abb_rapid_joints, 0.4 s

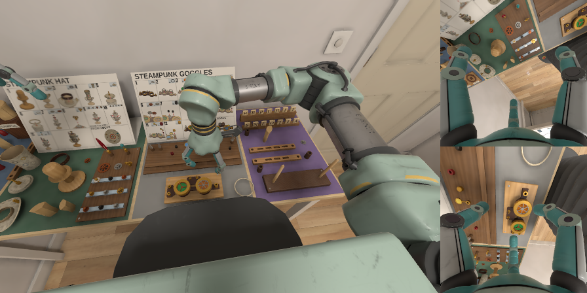R joints 89 16 -87 117 -127 113 88, 381 -9 953, 0 1 -100, -91 41 0, 82, tips 0 -55 147, 40 23 146, -40 23 146. L joints -20 142 13 87 -70 96 -111, 451 418 1183, 0 0 -100, 0 -100 0, 142, tips 0 82 147, 71 -41 147, -71 -41 147. Torso joints 357. Base. Head -8 52. Camera 100 -9 1384, 61 -9 -79, -14 -99 0
T_ROB_R: MoveAbsJ [88.9,16.2,-86.8,117.1,-127.1,113.2,87.7], vmax, fine, tool0;
T_ROB_R: g_MoveTo 82.2;
T_ROB_R: Set_thumb [0.0,-54.8,147.0];
T_ROB_R: Set_index [40.0,23.0,146.2];
T_ROB_R: Set_middle [-40.2,23.0,146.3];
T_ROB_L: MoveAbsJ [-20.1,142.0,12.6,86.7,-69.5,96.3,-111.3], vmax, fine, tool0;
T_ROB_L: g_MoveTo 142.1;
T_ROB_L: Set_thumb [0.0,82.0,146.6];
T_ROB_L: Set_index [71.1,-41.0,146.5];
T_ROB_L: Set_middle [-71.1,-41.1,146.5];
Set_torso [357.1];
Set_base [0.0,0.0,0.0];
Set_head [-8.0,51.9];

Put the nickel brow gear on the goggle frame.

T_ROB_R: MoveAbsJ [89.3,33.4,-87.7,120.2,-126.2,112.0,77.8], vmax, fine, tool0;
T_ROB_R: g_MoveTo 48.0;
T_ROB_R: Set_thumb [0.0,-38.3,139.9];
T_ROB_R: Set_index [22.9,13.3,132.3];
T_ROB_R: Set_middle [-22.9,13.3,132.4];
T_ROB_L: MoveAbsJ [-20.2,141.7,12.5,87.1,-69.6,95.7,-110.8], vmax, fine, tool0;
Set_torso [360.8];
Set_base [0.0,0.1,0.0];
